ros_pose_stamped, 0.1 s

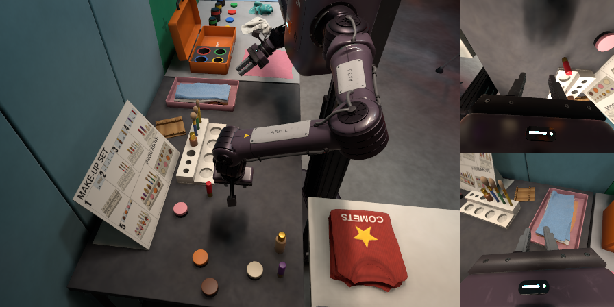R 258 -268 170, 81 14 -57, 17 -99 -1, 26. L 366 313 146, -10 -36 -93, 97 -26 0, 47. Base. Camera 442 918 963, -7 -67 -74, -99 14 -3
right_pose: {position: {x: 0.2577, y: -0.2680, z: 0.1697}, orientation: {x: -0.883, y: -0.073, z: -0.462, w: 0.042}}
right_gripper: {position: 0.0265}
left_pose: {position: {x: 0.3663, y: 0.3131, z: 0.1463}, orientation: {x: 0.780, y: 0.596, z: -0.151, w: 0.116}}
left_gripper: {position: 0.0472}
base: {forward: 0.0000, left: 0.0000, turn_left: 0.000}

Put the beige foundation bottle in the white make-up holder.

right_pose: {position: {x: 0.2577, y: -0.2679, z: 0.1698}, orientation: {x: -0.883, y: -0.073, z: -0.462, w: 0.041}}
left_pose: {position: {x: 0.3445, y: 0.3560, z: 0.1436}, orientation: {x: 0.780, y: 0.597, z: -0.152, w: 0.114}}
base: {forward: -0.0001, left: 0.0001, turn_left: 0.000}
